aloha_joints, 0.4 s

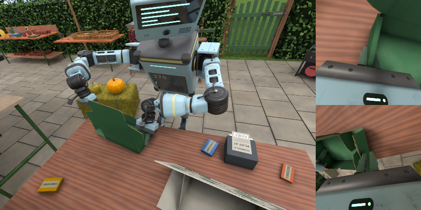R joints 132 61 -103 102 -73 75 -136, 513 -293 118, 3 28 -96, -9 -96 -28, 10. L joints 114 20 -99 103 56 -76 85, 543 32 24, 44 -5 -90, -8 -100 2, 9. Torso joints 370. Base. Camera 941 347 657, -70 -37 -62, -41 91 -9
[1.990, 0.356, -1.726, 1.805, 0.974, -1.330, 1.483, 0.08, 2.303, 1.061, -1.799, 1.785, -1.276, 1.307, -2.372, 0.09, 0.370, 0.000, 0.000, 0.000]

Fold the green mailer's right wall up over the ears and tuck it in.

[1.983, 0.359, -1.734, 1.811, 0.948, -1.320, 1.492, 0.02, 2.240, 1.076, -1.757, 1.754, -1.166, 1.202, -2.457, 0.46, 0.369, 0.000, 0.000, 0.000]
